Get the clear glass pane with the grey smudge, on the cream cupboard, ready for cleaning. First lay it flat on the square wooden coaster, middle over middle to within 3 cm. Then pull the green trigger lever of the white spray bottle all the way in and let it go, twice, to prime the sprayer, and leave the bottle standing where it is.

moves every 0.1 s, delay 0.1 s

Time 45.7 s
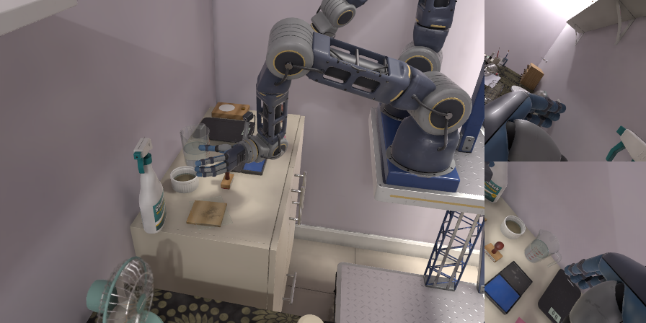C533 R537610533500600500402500522081t513490603i518589604m503590605r489590602e623508524 L473636463400500498498511599081t513511603i518410604m504410605r489410602e525567461

hold
hold
hold
hold
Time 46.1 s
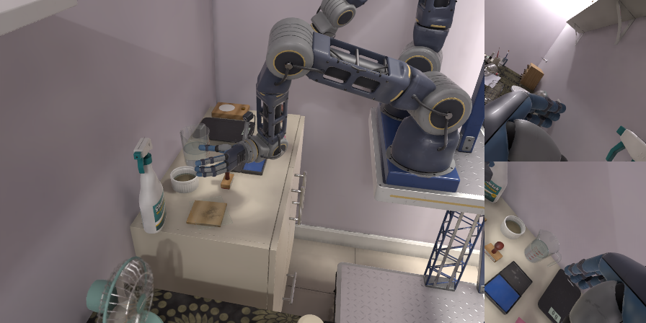C533 R537610533500600500402500522081t513490603i518589604m503590605r489590602e623508524 L473636463400500498498511599081t513511603i518410604m504410605r489410602e525567461

hold
hold
hold
hold
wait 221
done
